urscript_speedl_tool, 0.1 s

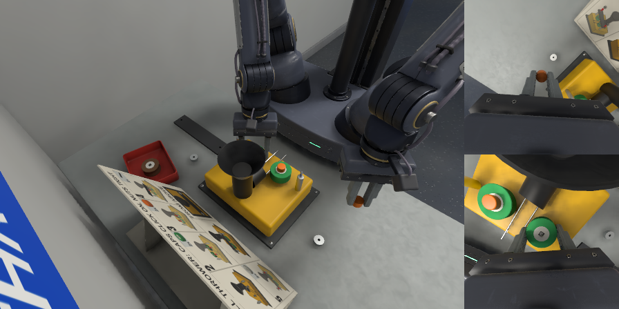R 33 575 490, -2 98 -21, -100 0 7, 55. L 232 484 282, -2 99 -14, -99 0 14, 21. Base. Camera 676, -4 76 65, 100 5 0

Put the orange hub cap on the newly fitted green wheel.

speedl(in_tool([-0.003, 0.001, 0.004, 0.00, 0.00, 0.00]), a=5) # right
rq_move(151) # right
speedl(in_tool([0.000, 0.000, 0.000, 0.00, 0.00, 0.00]), a=5) # left
rq_move(255) # left
set_base([0.000, 0.000, 0.00])
